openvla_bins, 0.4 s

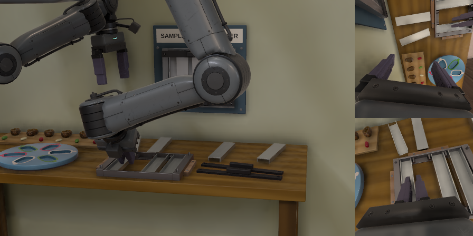R -129 100 1503, 17 54 83, 97 4 -22, 14. L -180 -116 1666, 12 97 19, -51 23 -83, 94. Camera 460, -2 -97 -23

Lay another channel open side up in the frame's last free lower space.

128 99 128 127 120 125 39 128 128 128 128 128 128 255
